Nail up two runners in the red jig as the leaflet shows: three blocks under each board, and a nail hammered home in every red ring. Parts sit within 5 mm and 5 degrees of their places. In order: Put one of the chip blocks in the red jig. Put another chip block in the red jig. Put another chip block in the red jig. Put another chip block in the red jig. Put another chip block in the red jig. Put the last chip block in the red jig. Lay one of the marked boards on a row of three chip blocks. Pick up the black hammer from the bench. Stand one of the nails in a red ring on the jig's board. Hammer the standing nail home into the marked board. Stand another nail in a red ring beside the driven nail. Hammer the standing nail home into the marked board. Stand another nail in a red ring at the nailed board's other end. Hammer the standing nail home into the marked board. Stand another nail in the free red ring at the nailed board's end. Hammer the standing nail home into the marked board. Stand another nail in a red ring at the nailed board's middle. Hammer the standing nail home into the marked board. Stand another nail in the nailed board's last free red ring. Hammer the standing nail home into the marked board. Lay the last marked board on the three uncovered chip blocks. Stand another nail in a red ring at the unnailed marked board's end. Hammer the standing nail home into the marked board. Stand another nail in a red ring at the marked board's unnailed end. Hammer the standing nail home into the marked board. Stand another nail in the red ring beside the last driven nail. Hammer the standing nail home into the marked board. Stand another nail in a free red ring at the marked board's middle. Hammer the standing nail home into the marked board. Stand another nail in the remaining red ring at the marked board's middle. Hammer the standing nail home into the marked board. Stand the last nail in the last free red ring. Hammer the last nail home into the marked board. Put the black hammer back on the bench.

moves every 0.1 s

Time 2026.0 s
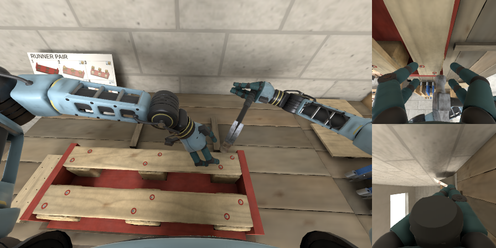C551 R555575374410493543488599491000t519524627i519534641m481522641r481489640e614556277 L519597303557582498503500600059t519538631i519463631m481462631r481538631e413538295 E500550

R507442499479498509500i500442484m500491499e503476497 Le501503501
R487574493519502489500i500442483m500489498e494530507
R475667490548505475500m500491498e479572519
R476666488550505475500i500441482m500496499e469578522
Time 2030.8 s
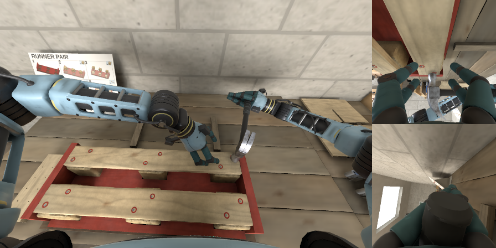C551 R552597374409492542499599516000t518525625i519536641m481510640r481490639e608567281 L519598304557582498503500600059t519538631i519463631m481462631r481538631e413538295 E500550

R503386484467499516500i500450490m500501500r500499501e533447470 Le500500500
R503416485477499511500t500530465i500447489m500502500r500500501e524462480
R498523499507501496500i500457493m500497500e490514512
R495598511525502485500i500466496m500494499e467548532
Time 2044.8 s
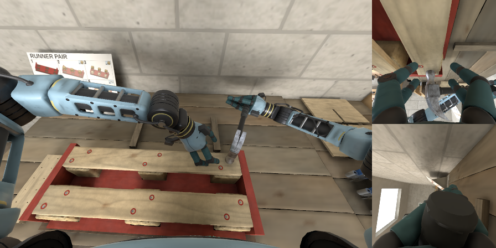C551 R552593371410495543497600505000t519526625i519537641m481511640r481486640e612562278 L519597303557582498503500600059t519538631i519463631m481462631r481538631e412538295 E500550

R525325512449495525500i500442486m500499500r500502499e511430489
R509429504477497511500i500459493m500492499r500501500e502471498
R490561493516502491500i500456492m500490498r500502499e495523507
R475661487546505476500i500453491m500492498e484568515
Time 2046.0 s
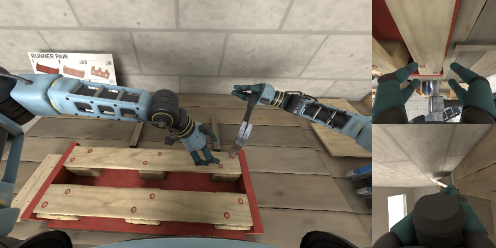C551 R556586373410498543495600494000t519524626i519534641m481519641r481490639e613558278 L519597304557582498503500600059t519538631i519463631m481462631r481538631e413538295 E500550

R498497498494500500500m500492499
Rt501531465m500488498
R499497498493500501500m500486498
Rt501531464m500487498
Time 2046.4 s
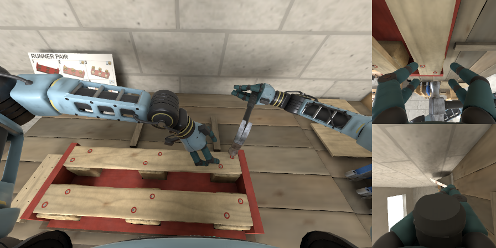C551 R556586373410499543495600493000t519524626i519534641m481517641r481490639e613558279 L519597303557582499503500600059t519538631i519463631m481462631r481538631e413538296 E500550

Rm500488498
Rm500486497
Rm500485497e500505499
Rt500532464m500486497
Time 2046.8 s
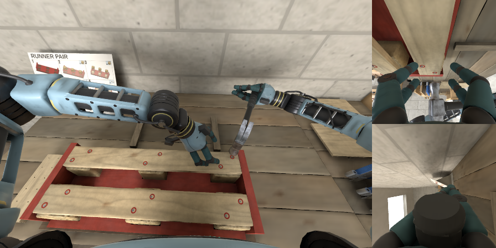C551 R556586373410499543495600492000t519524626i519534641m481513640r481490639e614558278 L519597303557582498503500600059t519538631i519463631m481462631r481538631e413538295 E500550

Rm500487497e500513498
Rm500486497e500515496
Rt500532463m500486497
hold
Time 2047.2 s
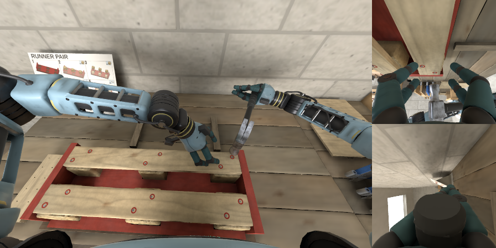C551 R556587373410499543495600492000t519523627i519533641m481511640r481490639e614563276 L519597303557582498503500600059t519538631i519463631m481462631r481538631e413538295 E500550

hold
Rm500488497
hold
hold
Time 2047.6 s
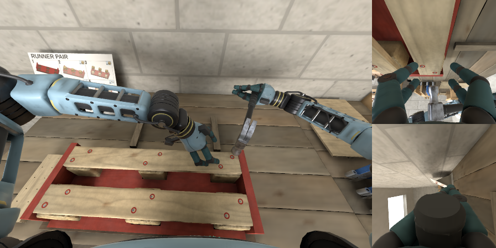C551 R556586373410499543495600492000t519524627i519533641m481510640r481490639e614564276 L519597303557582498503500600059t519538631i519463631m481462631r481538631e413538295 E500550

R498482498496500503500m500488497
R499458498493499507500
R507402504474497516500
R515372507460496521500
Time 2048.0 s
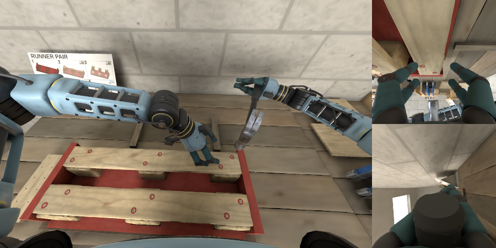C551 R556574374410495543488598487000t519523627i519533641m481512640r481490639e615560275 L519597303557582498503500600059t519538631i519463631m481462631r481538631e413538295 E500550

R506446502480498509500m500487497
R489566492515502490500e495526503
R475664486544505475500m500491497e483567508
R474675485551506473500m500501500e472576509
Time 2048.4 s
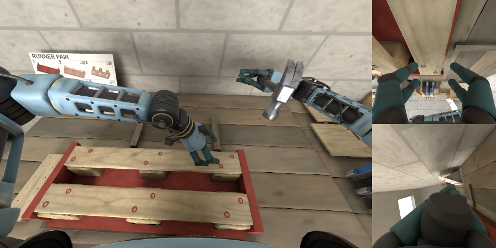C551 R555578374409495542490599491000t519524626i519533641m481501638r481488640e614563277 L519597304557582499503500600059t519538631i519463631m481462631r481538631e413538296 E500550

R489568492519504489500m500506501e491529502
R507435501478499509500i500449487m500502500e513470496
R522338509451496523500i500446486m500506501r500500501e524428492
R524326509447495526500i500444484r500502500e514429499
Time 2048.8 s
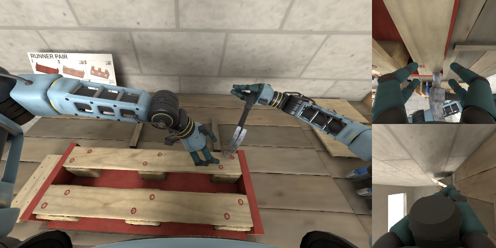C551 R555578373410495543490599491000t519523627i519533641m481517640r481488640e615562275 L519597303557582498503500600059t519538631i519463631m481462631r481538631e413538295 E500550

R509431501478498511500i500469496m500497500r500501500e504470501
R489563492518502490500i500466496m500497500
R475664487548505475500t500531464i500462495m500497500
R474674484553505474500i500456494m500496499
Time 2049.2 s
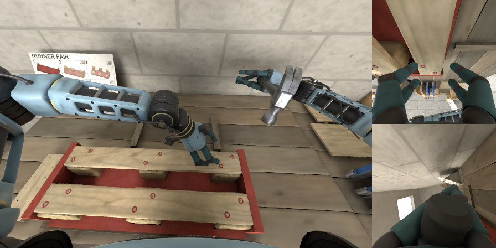C551 R555579374409495542491599493000t519527624i519539641m481513640r481489640e614562277 L519597304557582499503500600059t519538631i519463631m481462631r481538631e413538296 E500550

R489567491520503490500i500452493e489531504
R506436502479499509500t500528466i500449491e513468494
R522339510452497522500t500528467i500446490m500499500e525426492
R525327510448496525500i500444488m500498500
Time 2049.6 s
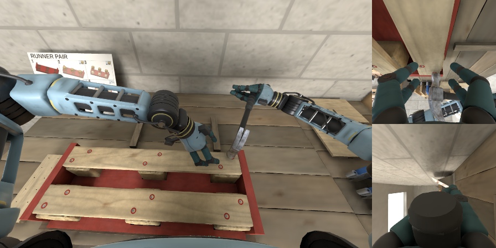C551 R555578373409495542491599492000t519525626i519536641m481519641r481488640e615561276 L519597303557582498503500600059t519538631i519463631m481462631r481538631e413538295 E500550

R510430501477498511500i500467497m500493499
R490562492516502491500i500464496
R475662486547505476500t499529467i500460495m500495499e483567507
R474673485552506474500i500455494m500497500e471576510
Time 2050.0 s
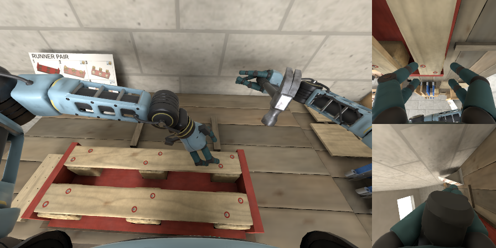C551 R555579373409495542491599493000t518526625i519539641m481512640r481489640e614563277 L519597304557582499503500600059t519538631i519463631m481462631r481538631e413538296 E500550

R489566492520503489500i500452493m500498500e490527502
R506434502480499509500i500449491e513469493
R522337509453496522500t500528469i500446490e524430492
R525325510449495525500i500444488m500501500e514429496 Le501500500
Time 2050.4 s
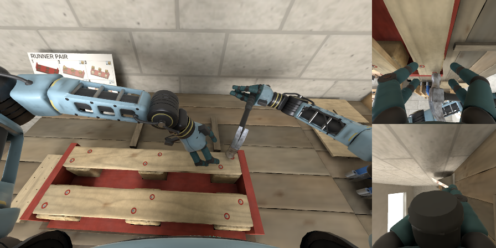C551 R555579373410495543491599493000t518525626i519536641m481520641r481488640e615562275 L519597303557582498503500600059t519538631i519463631m481462631r481538631e413538295 E500550

R509429501476498511500i500465496m500494499e505472499
R490562492516502491500i500463495m500493499e496524501 Le498504500
R475661486547505476500t500529468i500460494m500493499e483568507
R474672484553506474500t501528468i500454493m500495499e471577510
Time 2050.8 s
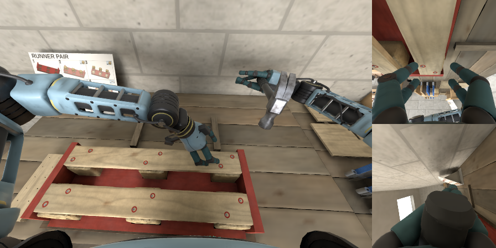C551 R555579373409495542491599492000t518526625i519537641m481512640r481489640e614562277 L519597304557582499503500600059t519538631i519463631m481462631r481538631e413538296 E500550

R489566492520503489500i500451492m500498500
R505448501482500507500t501529467i500448490
R513422505473499509500i500445489
R510465504482500504500i500443487m500502500
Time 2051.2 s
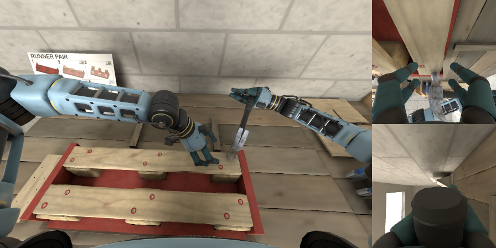C551 R554586372410496543494600498000t519525626i519536641m481518641r481488640e614565276 L519597303557582499503500600059t519538631i519463631m481462631r481538631e413538295 E500550

R505504503491500500500i500442485
Rt500530466i500440484m500496499
Ri500440483
Rt500531465m500491499
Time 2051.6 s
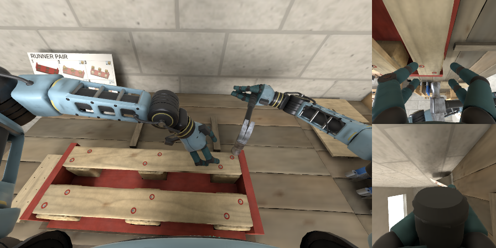C551 R556587373410498543495600494000t519524626i519535641m481518641r481489640e613565276 L519597303557582498503500600059t519538631i519463631m481462631r481538631e413538295 E500550

Ri500440482m500491498
R498494497m500490498
R495480495495500503500m500488498
R494455493492499507500i500440482m500489498e509481492
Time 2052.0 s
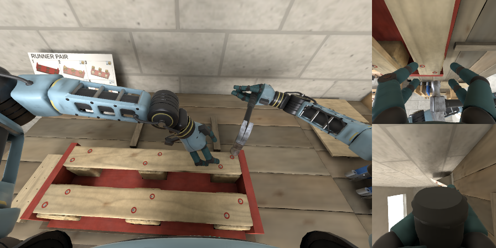C551 R555586373410497543494600495000t519524626i519534641m481515640r481489640e614564276 L519597303557582498503500600059t519538631i519463631m481462631r481538631e413538295 E500550

R502400499475498516500m500490498e510462495
R512371505461496521500m500489498e506450500
R504445501481498509500m500488498e502478500
R488565491515502490500m500488497e496524502
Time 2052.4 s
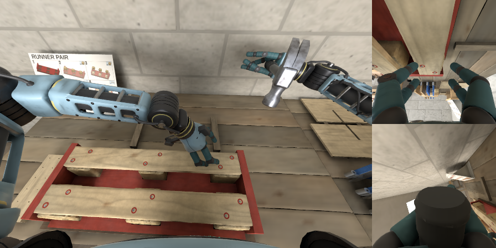C551 R557554374409493542479593470000t519524626i519534641m481509639r481489640e617553275 L519598304557582499503500600059t519538631i519463631m481462631r481538631e413539296 E500550

R475661485545505476500m500490498e484566507
R475672483551505474500m500502500e473576510
R489566491519503490500r500501500e490529503
R507435502478499509500m500503500e513470493
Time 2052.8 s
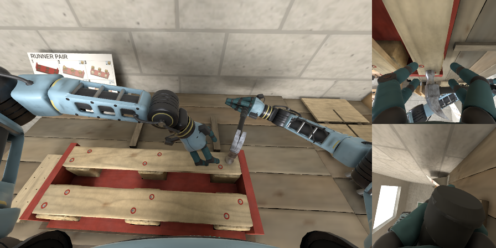C551 R550601369410493543500599515000t519524626i519534641m481507639r481486640e611572276 L519597303557582498503500600059t519538631i519463631m481462631r481538631e412538295 E500550

R523339513452496522500m500504501e521431495
R526328516448495525500e510431501
R510432507475498511500i500449487m500493499e502472502
R490563495515502491500i500447486m500494499e494524505
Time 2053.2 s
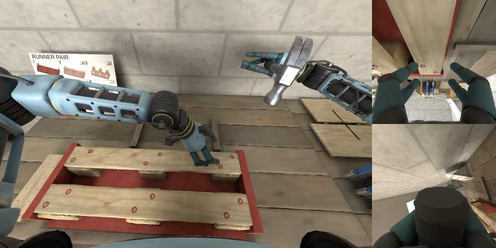C551 R557555375409493542479593470000t519523627i519533641m481517641r481489640e616553276 L519598304557582499503500600059t519538631i519463631m481462631r481538631e413538296 E500550

R476661486546505476500i500445484m500495499e483568508
R474671483552506473500i500442483r500501500e473576509
R489566491520504489500i500441482e491529502
R507435501479499509500m500495499e513470494
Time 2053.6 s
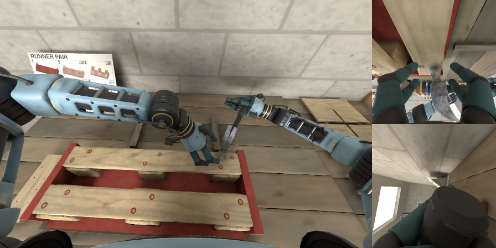C551 R550601370410494543500599514000t519524626i519534641m481512640r481484641e610572277 L519597303557582498503500600059t519538631i519463631m481462631r481538631e412538295 E500550

R521339507453495522500m500498500e524430491
R523327506449495525500e516429493 Le501500500
R507430497476498511500m500492499e507471495
R489561489516502491500m500490498e498522498
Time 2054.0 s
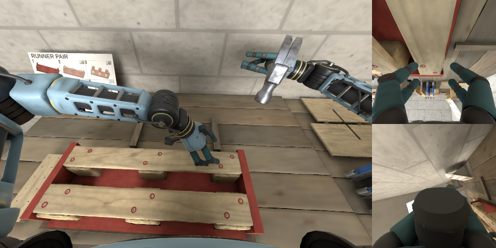C551 R557553374409494542479593468000t519523627i519533641m481516641r481490640e617552275 L519597304557582499503500600059t519538631i519463631m481462631r481538631e413538296 E500550

R475660484546505476500m500490498e485566506
R475671483552505474500m500496499r500503499e473576510
R489565491520503490500r500500499e490530503
R506435503479499509500m500499500r500499500e512470493
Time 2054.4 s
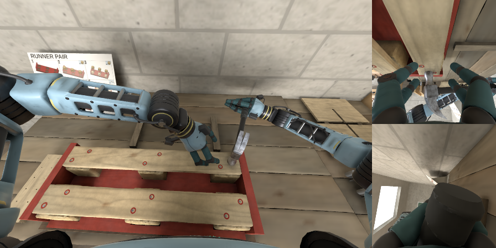C551 R550601369410494543500599514000t519524627i519533641m481510640r481488640e611572276 L519597303557582498503500600059t519538631i519463631m481462631r481538631e412537295 E500550

R522338513453496522500e521432494
R527326517449496525500e511430500 Le501500500
R511430508476498511500m500494499e502471503 Le500505501
R491561495516502491500m500493499e495523502
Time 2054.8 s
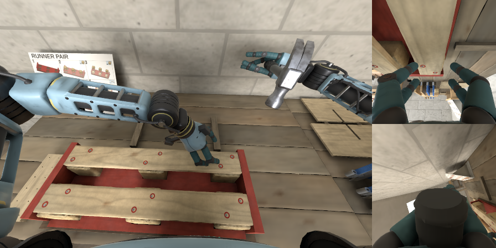C551 R557555374409493542479593470000t519523627i519532641m481516641r481489640e617552275 L519597304557582499503500600059t519538631i519463631m481462631r481538631e413538296 E500550

R475660485546505476500m500493499e484567506
R474671482552506473500m500496499e473577509
R489565490520503489500m500498500e491528501
R506448500483499507500e511475494
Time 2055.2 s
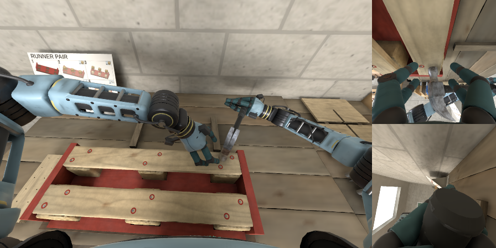C551 R550601370410494543500599515000t519523627i519533641m481511640r481486640e610572276 L519597303557582498503500600059t519538631i519463631m481462631r481538631e412538295 E500550

R514422503473498510500m500499500e517461494
R512466501482499504500m500502500e507479498
R506505500490500500500
Rm500496499
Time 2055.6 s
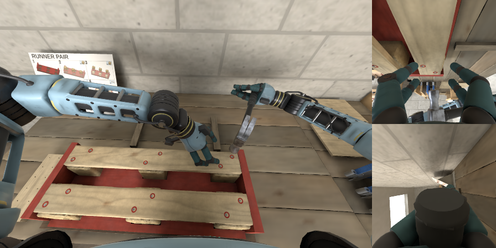C551 R555586372410497543494600493000t519523627i519532641m481519641r481490640e615563276 L519597304557582499503500600059t519538631i519463631m481462631r481538631e413539296 E500550

Rm500492499
hold
Rm500490498
R499496498m500489498 L500499498500500499500
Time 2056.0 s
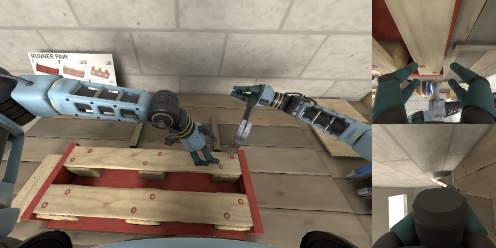C551 R555586372410497543494600494000t519523627i519532641m481519641r481490640e615564275 L519597303557582499503500600059t519538631i519463631m481462631r481538631e413538296 E500550

R499491499493500502500m500487498 L504499498500501497500
R499482499491500503500m500485497 L509498497499501494500
R500466499487499505500 L518496495499503489500
R501454499483499506500m500485496 L526495493498504484500
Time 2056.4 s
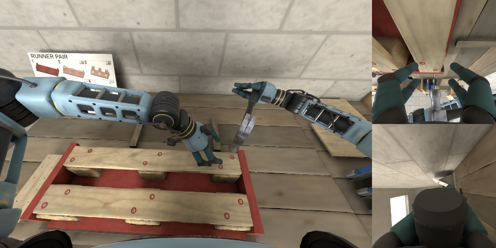C551 R555581372410497543492599490000t519523627i519532641m481513640r481490640e616562274 L522597303562578497505500600059t519538631i519463631m481462631r481538631e413540296 E500550

R501445499481499507500m500486496 L531495492498505480500
R501446499481499507500m500487497 L533495491497505479500
R500461499485500506500m500491498 L534494491498505478500
Rm500491498 L535494491498505478500
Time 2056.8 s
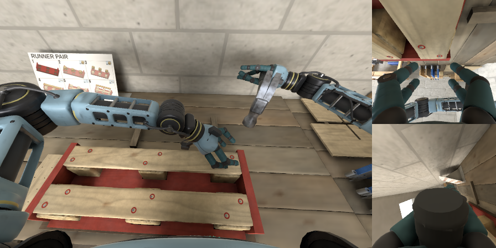C551 R556564372410498543486595474000t519523627i519532641m481508639r481490640e618555273 L535594301578562491511501599059t519538631i519463631m481462631r481538631e416550298 E500550

R499494499494500502500 L535495492498505478500
R499498499m500490497 L533495492497504479500
R499498499495499501500 L522497494498503485500
R499498498494500501500m500492498 L511498496
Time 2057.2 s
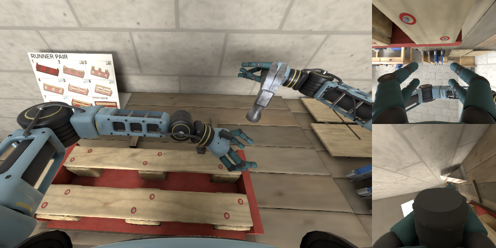C551 R556563372410498543484595472000t519523627i519532641m481507638r481490640e617555273 L546593298590542484517501599059t519538631i519463631m481462631r481538631e421563299 E500550

R498498498493500501500
R498498498493500501500
L499499498500499499500
Rm500492498
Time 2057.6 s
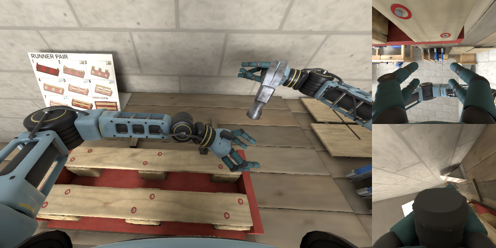C551 R556563372410499543484594469000t519523627i519532641m481509639r481490640e617554273 L547592298591539484517500599059t519538631i519463631m481462631r481538631e421565299 E500550

hold
R499498498495500501500
Rm500492499
hold
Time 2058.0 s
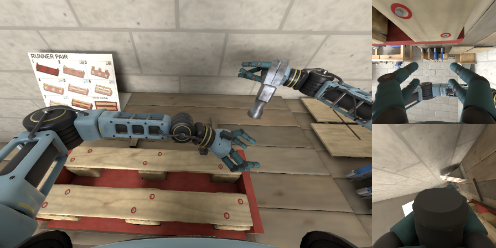C551 R556563372410499543484594469000t519523627i519532641m481511640r481490640e617554273 L547592298591539485517500599059t519538631i519463631m481462631r481538631e421564298 E500550

L498499497
Rt499532464m500491498 L497499493500502500500
Rm500491498 L496499488500504500500
R498498498495500500500 L493500479500506500500
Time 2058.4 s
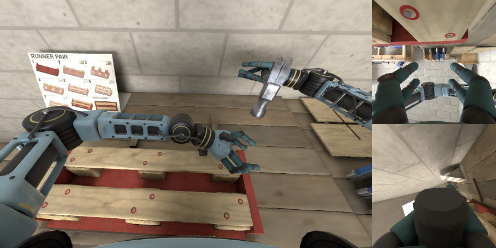C551 R556563372410499543484594469000t518523627i519532641m481514640r481490640e617554273 L547592296590539482519500598059t519538631i519463631m481462631r481538631e421565298 E500550

L490500471500508500500
Rt500532463 L488500464500509500500
L487499462500510500500
L487499462500510500500
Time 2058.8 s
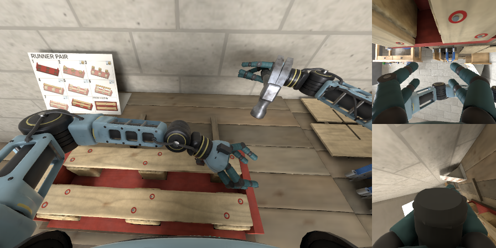C551 R556563372410499543484594469000t518523627i519533641m481514640r481490640e618554273 L543592284588539473529500596059t519538631i519463631m481462631r481538631e418566297 E500550

R499498499m500489498 L487499462500510500500
L488500462500511500500
Rt501532463 L488500462500511500500
L488500462500511500500
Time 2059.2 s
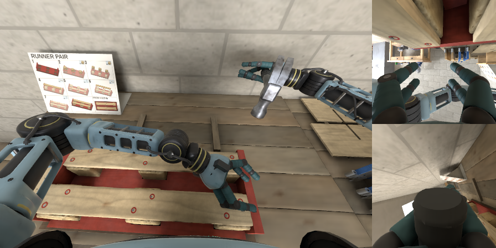C551 R556563372410499543484594468000t519523627i519533641m481514640r481490640e617554273 L539592271584539462541500591059t519538631i519463631m481462631r481538631e416568296 E500550

Rm500488497 L489499465500509500500
L492499476500506500500
hold
Rm500488496
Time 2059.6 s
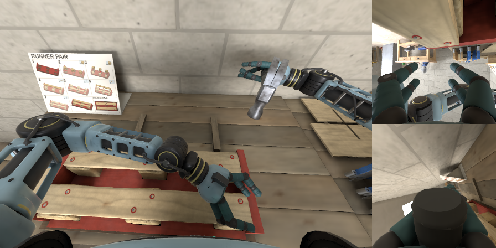C551 R556563372410499543484594469000t519523627i519533641m481510639r481490640e617554273 L537592264581539457547500588059t519538631i519463631m481462631r481538631e416568296 E500550

hold
Rt500532463m500488496
Rm500489497
Rm500491497
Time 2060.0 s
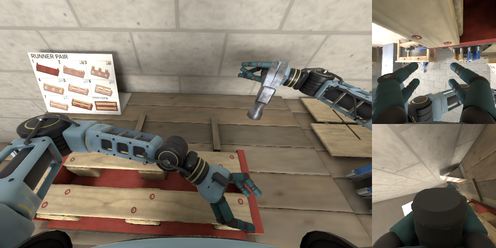C551 R556563372410499543484594468000t519523627i519533641m481505638r481490640e617554273 L537592264581539457547500588059t519538631i519463631m481462631r481538631e416568296 E500550

L498499499
Rm500492498 L492493499
L485486500
Rm500493499 L475478502501499501500
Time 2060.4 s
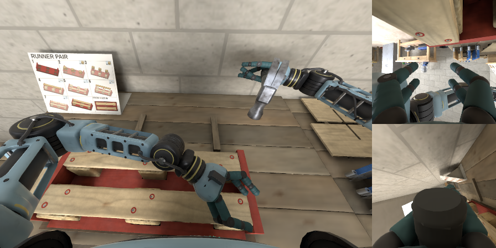C551 R556563372410499543484594468000t519523627i519533641m481506638r481490640e617554273 L534590264581539457547500588059t519538631i519463631m481462631r481538631e414567295 E500550

L470476507501498503500
Rm500492498 L473484517503494507500
Rt499532463m500493498 L480497527504491512500
Rm500493499 L486507534504488515500
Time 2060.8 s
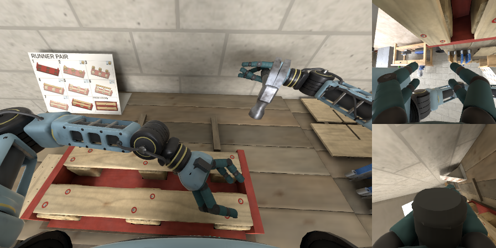C551 R556563372410499543484594469000t518523627i519533641m481508639r481490640e618554273 L525586271580548465540501592059t519538631i519463631m481462631r481538631e405560292 E500550

Rm500495499 L489512537504486516500
L490514538505486517500e502471504
Rt500532463m500492498 L491514538506486517500e505469504
Rm500489498e499498501 L491514538506486518500e508471505
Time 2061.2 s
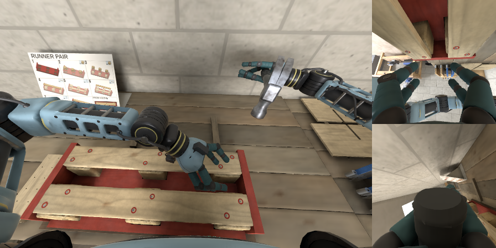C551 R556563372410499543484594469000t518523627i519533641m481514640r481490640e618554273 L522591285573565481523503597059t519538631i519463631m481462631r481538631e405550292 E500550

R498498497 L491514539506485518500
R498498491496500501500 L490513539505485518500
R497500486497500500500m500487497 L491513536505486516500
R497500486 L493509524504490511500
